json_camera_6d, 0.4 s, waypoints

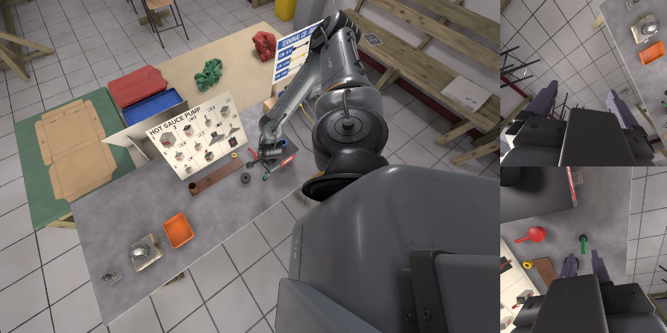R 77 17 842, 0 41 91, 57 75 -34, 30. L -326 508 247, 0 41 91, 19 -90 40, 94. Base. Head -79 66. Camera 1717, 0 -41 -91
{"right": {"position": [0.077, 0.017, 0.842], "rotation": [0.822, -0.520, 0.233, 0.570, 0.750, -0.336], "gripper": 0.030}, "left": {"position": [-0.326, 0.508, 0.247], "rotation": [-0.982, -0.172, 0.077, 0.188, -0.895, 0.404], "gripper": 0.094}, "base": [0.000, 0.000, 0.000], "head": [-1.381, 1.147]}

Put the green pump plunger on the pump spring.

{"right": {"position": [0.078, 0.034, 0.883], "rotation": [0.822, -0.519, 0.233, 0.569, 0.750, -0.338], "gripper": 0.030}, "left": {"position": [-0.326, 0.508, 0.247], "rotation": [-0.982, -0.171, 0.077, 0.188, -0.895, 0.404], "gripper": 0.094}, "base": [0.000, 0.000, 0.000], "head": [-1.381, 1.147]}
